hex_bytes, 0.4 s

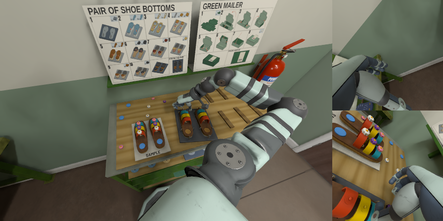R 87 467 405, 0 100 0, -98 0 21, 29, tips 13 11 92, 13 67 92, 5 37 62, -8 34 55. L -530 348 -15, 0 100 0, 66 0 -75, 81, tips 13 10 103, 18 -89 104, 3 -89 105, -11 -90 102. Base. Head -41 49. Camera 1454, 0 76 65, 100 0 0

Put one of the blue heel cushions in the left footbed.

7F1D738B77FC7FAB3FB9680182A7F58017D77FA800800800800800800800800800800800800000800800800800800800800800800800800800800800800800800
